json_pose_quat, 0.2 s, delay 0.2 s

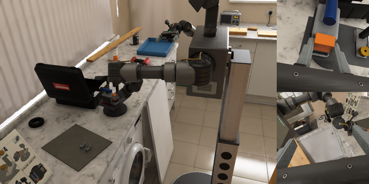R 338 -275 1356, 14 99 -7, 97 -15 -17, 110. L 594 25 1071, 74 -20 -64, -26 -96 0, 33. Base. Camera 7 1314 1927, 28 -82 -51, -95 -29 -5
{"right": {"position": [0.338, -0.275, 1.356], "rotation": [0.490, -0.591, -0.431, -0.475], "gripper": 0.110}, "left": {"position": [0.594, 0.025, 1.071], "rotation": [0.055, 0.897, -0.121, 0.421], "gripper": 0.033}, "base": [0.000, 0.000, 0.000]}

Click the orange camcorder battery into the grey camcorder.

{"left": {"position": [0.595, 0.025, 1.062], "rotation": [0.056, 0.897, -0.122, 0.421], "gripper": 0.024}}
